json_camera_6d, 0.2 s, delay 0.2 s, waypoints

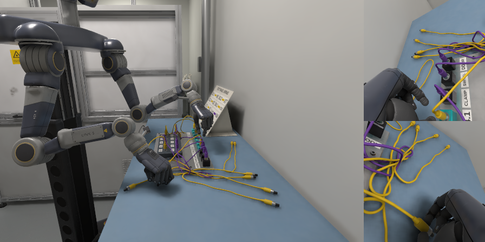R -77 224 700, 1 97 26, 95 7 -31, 1, tips 18 34 106, 18 58 107, 6 43 65, -9 40 58, -21 40 53. L 92 56 939, 3 97 24, -55 -18 82, 9, tips 15 -30 124, 15 -64 125, 7 -43 74, -10 -40 66, -21 -39 59. Base. Camera 405, -1 -96 -26
{"right": {"position": [-0.077, 0.224, 0.700], "rotation": [0.314, -0.251, 0.916, 0.949, 0.071, -0.307], "gripper": 0.001, "thumb": [0.018, 0.034, 0.106], "index": [0.018, 0.058, 0.107], "middle": [0.006, 0.043, 0.065], "ring": [-0.009, 0.040, 0.058], "little": [-0.021, 0.040, 0.053]}, "left": {"position": [0.092, 0.056, 0.939], "rotation": [-0.838, 0.160, -0.522, -0.545, -0.184, 0.818], "gripper": 0.009, "thumb": [0.015, -0.030, 0.124], "index": [0.015, -0.064, 0.125], "middle": [0.007, -0.043, 0.074], "ring": [-0.010, -0.040, 0.066], "little": [-0.021, -0.039, 0.059]}, "base": [0.000, 0.000, 0.000]}

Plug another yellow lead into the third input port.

{"right": {"position": [-0.078, 0.208, 0.695], "rotation": [0.314, -0.251, 0.916, 0.949, 0.071, -0.306], "gripper": 0.000, "thumb": [0.018, 0.041, 0.103], "index": [0.020, 0.051, 0.104], "middle": [0.006, 0.043, 0.064], "ring": [-0.010, 0.040, 0.058], "little": [-0.021, 0.041, 0.052]}, "left": {"position": [0.093, 0.056, 0.939], "rotation": [-0.838, 0.160, -0.522, -0.545, -0.184, 0.818], "gripper": 0.009, "thumb": [0.015, -0.030, 0.124], "index": [0.015, -0.064, 0.126], "middle": [0.007, -0.043, 0.074], "ring": [-0.010, -0.040, 0.065], "little": [-0.021, -0.039, 0.059]}, "base": [0.000, 0.000, 0.000]}
